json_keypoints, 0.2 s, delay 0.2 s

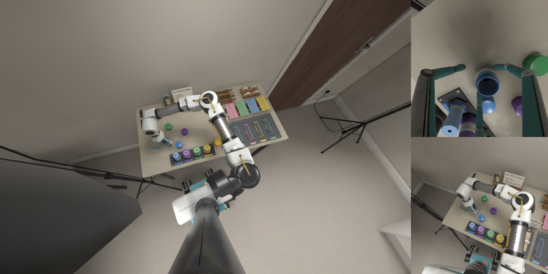R 472 118 36, 0 1 -100, 37 -93 -1, 77, tips 0 -45 200, 38 22 199, -39 23 199. Camera 50 -27 1016, 32 -15 -93, -42 -91 0
{"arm": {"points": [472.1, 116.7, 156.1, 453.9, 162.8, 36.5, 489.6, 72.4, 35.7], "thumb": [0.0, -45.5, 199.6], "index": [38.4, 22.3, 199.4], "middle": [-38.9, 23.0, 199.3]}}

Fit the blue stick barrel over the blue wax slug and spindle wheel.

{"arm": {"points": [478.5, 99.7, 170.5, 460.4, 145.6, 50.9, 496.0, 55.3, 50.2], "thumb": [0.0, -45.7, 199.6], "index": [38.8, 22.4, 199.5], "middle": [-38.9, 22.9, 199.7]}}
